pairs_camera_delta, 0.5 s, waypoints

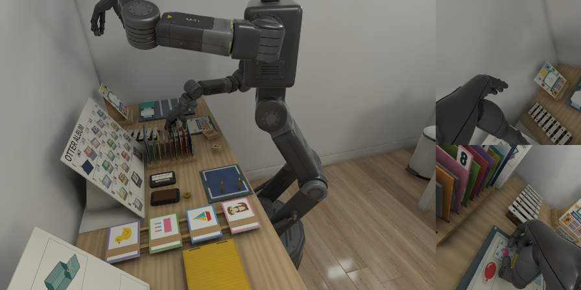R -198 -63 1254, 5 84 54, -97 17 -19, 8, tips 18 30 106, 19 62 107, 6 44 67, -10 41 60, -22 41 54. L -389 -427 978, 4 81 59, 98 7 -18, 96, tips 15 12 123, 21 -106 124, 4 -106 125, -13 -107 122, -28 -104 102. Base. Camera 1419, -5 -84 -54

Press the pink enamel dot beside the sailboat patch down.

R: position x=+19 y=-7 z=-6 thumb thumb_x=+0 thumb_y=+0 thumb_z=+0 index index_x=-1 index_y=+1 index_z=+0 middle middle_x=+0 middle_y=+0 middle_z=+6 ring ring_x=+0 ring_y=+0 ring_z=+3 little little_x=+1 little_y=-2 little_z=+3 | L: position x=+0 y=+0 z=+0 | base forward=+0 left=+0 turn_left=+0.0
